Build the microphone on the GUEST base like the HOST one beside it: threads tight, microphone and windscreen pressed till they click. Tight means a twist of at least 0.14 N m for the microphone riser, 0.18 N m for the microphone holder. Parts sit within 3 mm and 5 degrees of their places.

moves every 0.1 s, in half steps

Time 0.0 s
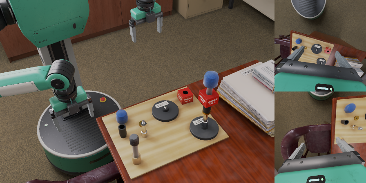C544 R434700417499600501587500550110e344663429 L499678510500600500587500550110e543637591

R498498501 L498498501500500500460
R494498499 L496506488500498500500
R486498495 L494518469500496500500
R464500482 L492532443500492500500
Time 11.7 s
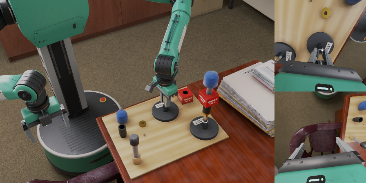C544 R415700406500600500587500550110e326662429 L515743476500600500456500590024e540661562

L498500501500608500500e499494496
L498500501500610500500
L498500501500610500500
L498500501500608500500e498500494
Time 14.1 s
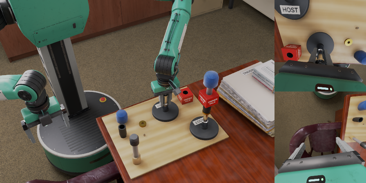C544 R415700406500600500587500550110e326662429 L515743476500600500402500482024e540657560

L498498501500542500500
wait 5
L497498500
hold
hold
L497498500500500500512
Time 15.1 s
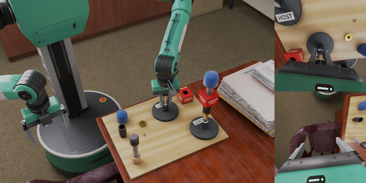C544 R415700406500600500587500550110e326662429 L515743476500600500400500492024e539658560

hold
hold
hold
L501498502500476500500
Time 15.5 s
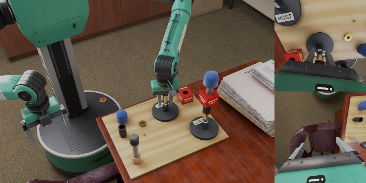C544 R415700406500600500587500550110e326662429 L515743475500600500400500492036e539658560

L501498502499430498500e498500494
Re507508500 L500498503499400498500
L498498501500392500500e498504494
L498498501500390500500
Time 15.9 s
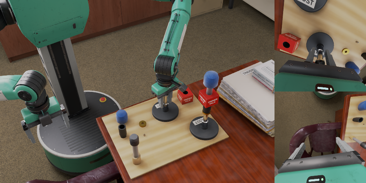C544 R415700406500600501587500550110e326663429 L515744475500600500426500433036e539658560

L498496501500390500500e498502494
L498498504500390500500
L498498501499390498500e498504494
L498498501500392500500
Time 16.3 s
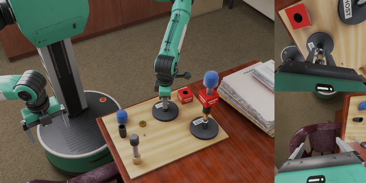C544 R415700406500600500587500550110e326663429 L515743475500600500501500400036e540658561

L498498501500392500500e498502494
L500500503500390500500
L498498501500390500500e498504494
L498498501500390500500
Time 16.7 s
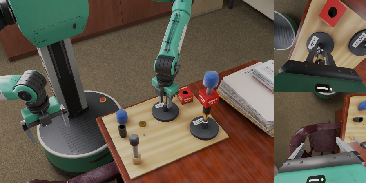C544 R415700406500600500587500550110e326663429 L515743475500600500575500433036e540659561

L498498501499390498500e498504494
L500498503499392498500
L498498501500392500500e498502494
L498498501500392500500
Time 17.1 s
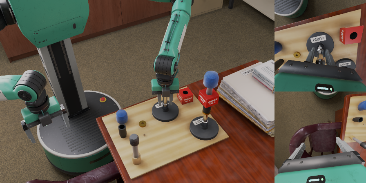C544 R415700406500600500587500550110e326663429 L515743476500600500600500500036e540659561

L498498501500392500500
L500498503498390501500e500504500
L500498503499390498500
L498498501500390500500
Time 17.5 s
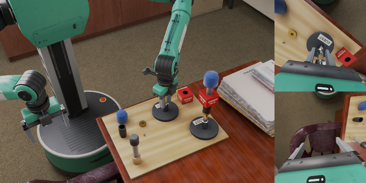C544 R415700406500600500587500550110e326663429 L515743476500600500567500574036e540660561

L497500500500390500500e499506498
L498498501500390500500
L498496501499390498500e498502494
L500498503499390498500
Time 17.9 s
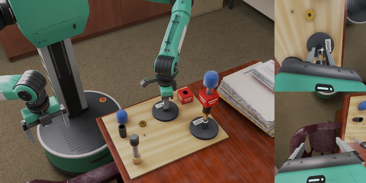C544 R415700406500600500587500550110e326663429 L515743475500600500490500599036e540661561

L498498501500392500500e499506498
L498498501498418501500
L498498501500460500500
L500500503500490500500
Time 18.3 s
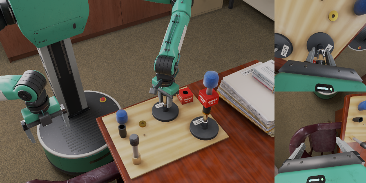C544 R415700406500600500587500550110e326663429 L515743475500600500429500570036e540662562

hold
L498498501
L498498501500500500476
L498500501
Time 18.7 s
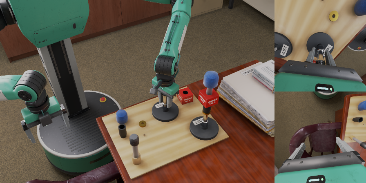C544 R415700406500600500587500550110e326663429 L515743475500600500429500570025e540662562

L498500501500526500500
L498500501500570500500e497498490
L498500501500600500500
L500500500500608500500e498498494
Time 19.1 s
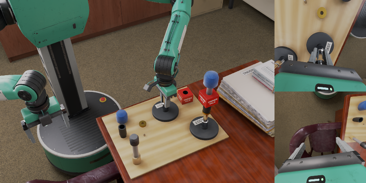C544 R415700406500600500587500550110e326663429 L515743476500600500466500594024e540661561

L500500500500610500500
L500500500500610500500e497496490
L500500500500610500500
L500500500500608500500
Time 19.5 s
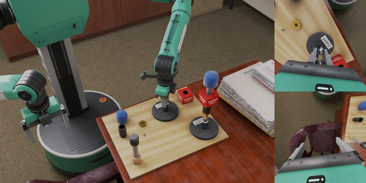C544 R415700406500600500587500550110e326663429 L515744476500600500547500588024e540660561

L500500500500610500500e497498490
L499500498500610500500
L499500498500610500500
L499500498500612500500e498498494
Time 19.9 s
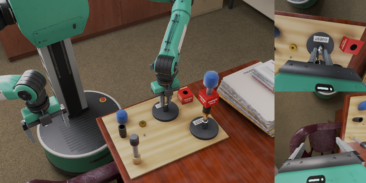C544 R415700406500600500587500550110e326663429 L515744476500600500597500524024e540660561

L499500498500610500500
L499500498500608500500
L499500498500610500500e498498494
L497500500500610500500
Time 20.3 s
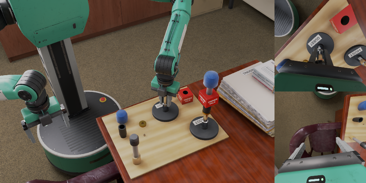C544 R415700406500600500587500550110e326663429 L515744476500600500583500444024e540659561

L497498500500610500500
L497498500500610500500e497498490
L497498500500610500500
L497498500500608500500
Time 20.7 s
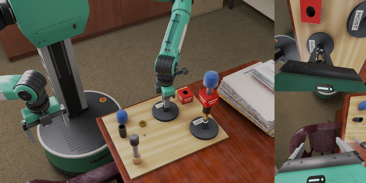C544 R415700406500600500587500550110e326663429 L516744476500600500514500401024e540659561

L497498500500608500500e496500488
L497498500500610500500
L497498500500610500500e497494490
L497498500500610500500
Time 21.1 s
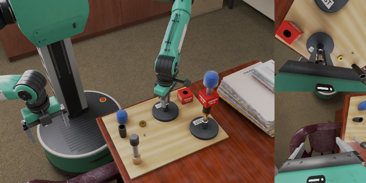C544 R415700406500600500587500550110e326663429 L515744476500600500436500423024e539658560

L497498500500610500500
L498498501500610500500e498500494
L498498501500584500500
L498498501500540500500
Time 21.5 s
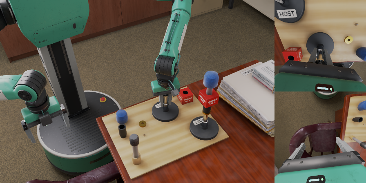C544 R415700406500600500587500550110e326663429 L515744475500600500401500488024e539657560

hold
hold
L498498501500500500512
hold
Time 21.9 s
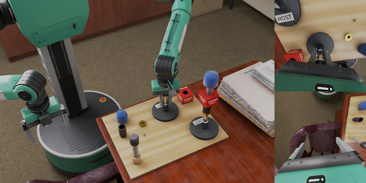C544 R415700406500600500587500550110e326663429 L515744475500600500400500493024e539657560

hold
L498498501
L498498501500492500500
L498498501499454498500
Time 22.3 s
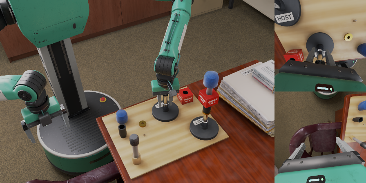C544 R415700406500600500587500550110e326663429 L515744475500600500400500491036e539658560

L498498501499412498500e498504494
L500498503500392500500
L498496501500390500500e498500494
L498498501500392500500
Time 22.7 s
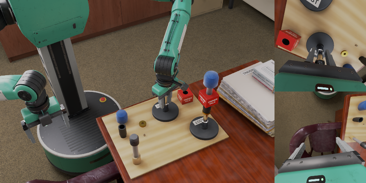C544 R415700406500600500587500550110e326663429 L515744475500600500426500433036e539658560

L498498501500392500500
L500500503500390500500e498504494
L500498503500392500500
L498496501500392500500
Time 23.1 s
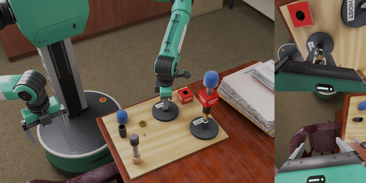C544 R415700406500600500587500550110e326663429 L515744475500600500509500400036e539658560

L498498501499392498500e498504494
L498498501499392498500
L498498501500392500500e498502494
L500498503500390500500
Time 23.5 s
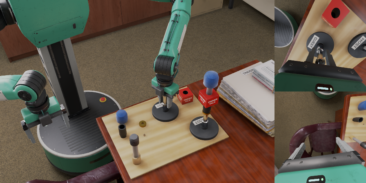C544 R415700406500600500587500550110e326663429 L515744475500600500579500439036e539659560

L498498501500390500500e498504494
L498498501500392500500
L498498501500390500500e498504494
L500500503498390501500
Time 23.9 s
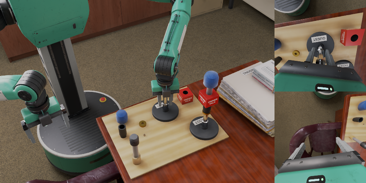C544 R415700406500600500587500550110e326663429 L515744475500600500600500508036e539659560

L498498501497392500500
L498498501500392500500e498502494
L498498501500390500500
L498498501500390500500
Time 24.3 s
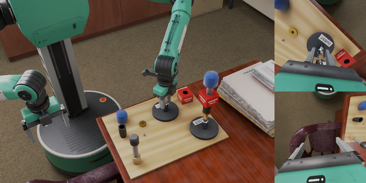C544 R415700406500600500587500550110e326663429 L515744475500600500553500585036e540660561

L500498503500390500500e498504494
L501498502500392500500
L498498501499396498500
L498498501499414498500e498504494
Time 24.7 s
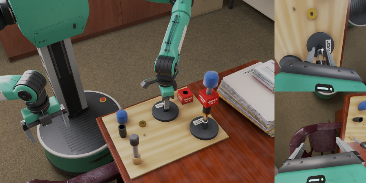C544 R415700406500600500587500550110e326663429 L515744475500600500474500597036e540661561

L498496501500438500500
L498498501500466500500
hold
L498498501
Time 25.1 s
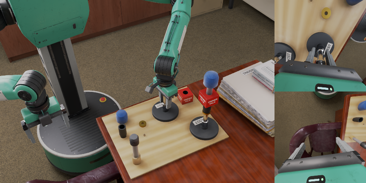C544 R415700406500600500587500550110e326663429 L515744475500600500447500585036e540661561

hold
L498498501500500500476
hold
L498500501500508500500
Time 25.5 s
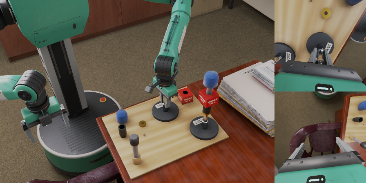C544 R415700406500600500587500550110e326663429 L515744475500600500447500585024e540661561

L500500500500548500500
L498500501500588500500e498500494
L500500500500606500500
L500500500500610500500e498498494
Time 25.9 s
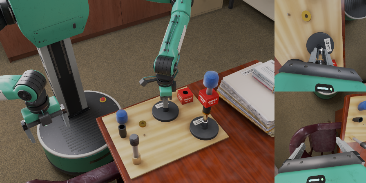C544 R415700406500600500587500550110e326663429 L515744476500600500510500600024e540661561

L500500500500610500500
L500500500500610500500e497498490
L500500500500610500500
L500500500500610500500e497498490
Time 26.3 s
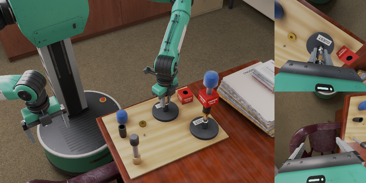C544 R415700406500600500587500550110e326663429 L515744476500600500573500568024e540660561

L499500498500610500500
L499500498500610500500
L499500498500612500500e497496490
L499500498502612499500
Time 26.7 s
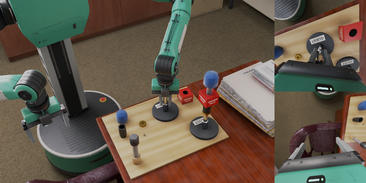C544 R415700406500600500587500550110e326663429 L515744476500600500598500480024e540659561

L499500498502610499500
L497500500500610500500e498498494
L497500500500610500500
L496500498500610500500
